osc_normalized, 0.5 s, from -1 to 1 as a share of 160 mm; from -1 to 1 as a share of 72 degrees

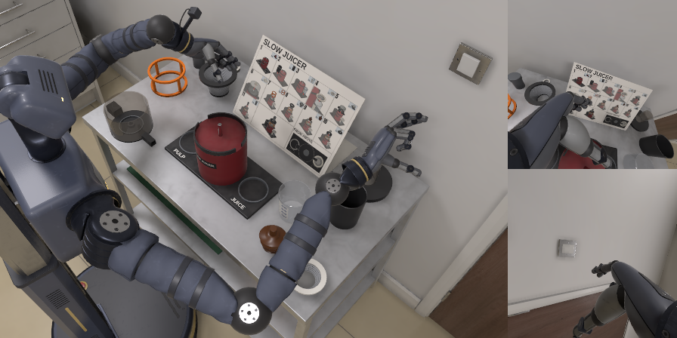R 726 -463 436, 82 -56 -11, 50 61 62, 96, tips 15 -12 123, 24 105 124, 6 106 125, -10 40 66, -22 39 60. L 575 78 342, 24 -74 -63, -80 -52 29, 96, tips 15 12 123, 21 -106 124, 4 -106 125, -13 -107 122, -28 -104 102. Base. Camera 34 -786 1245, 35 48 -80, 81 -59 1

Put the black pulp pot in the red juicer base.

[0.214, 0.114, -0.675, 0.592, 0.250, -0.085, -1.00, 0.000, 0.000, 0.000, 0.000, 0.000, 0.000, 0.000, 0.000, 0.000, 0.000, 0.000, 0.000, 0.000, 0.000, 0.000, 0.000, 0.000, 0.000, 0.000, 0.000, 0.000, -1.00, 0.000, 0.000, 0.000, 0.000, 0.000, 0.000, 0.000, 0.000, 0.000, 0.000, 0.000, 0.000, 0.000, 0.000, 0.000, 0.000, 0.000, 0.000]
